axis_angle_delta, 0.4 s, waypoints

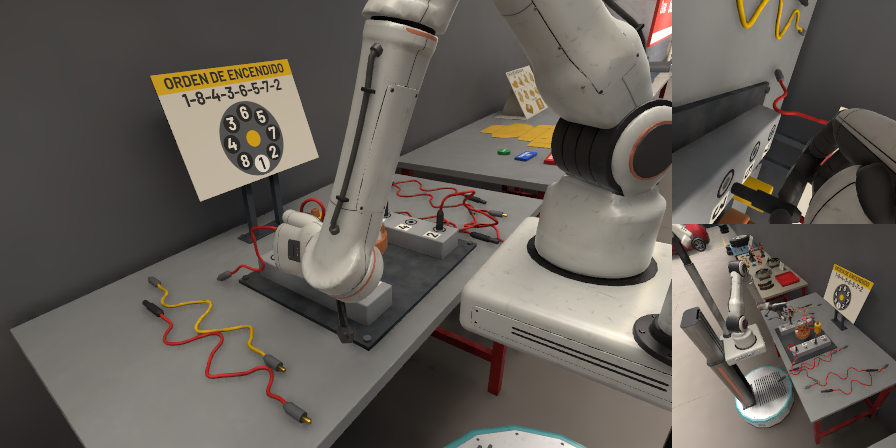R 480 140 946, 28 -89 -36, 94 32 -6, 1, tips 26 50 154, 26 80 157, 9 64 89, -14 61 79, -32 60 71. Base. Camera -5 645 1328, 61 -67 -43, -76 -64 -7

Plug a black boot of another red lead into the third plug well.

position: 0.1 -0.2 -0.5; rotation: 0.97 -0.26 0.01 3.0; gripper: 0.0; thumb: 0.2 1.2 -0.5; index: 0.3 -1.2 -0.7; middle: 0.0 0.0 -0.1; ring: 0.0 0.1 -0.1; little: 0.1 0.0 0.0
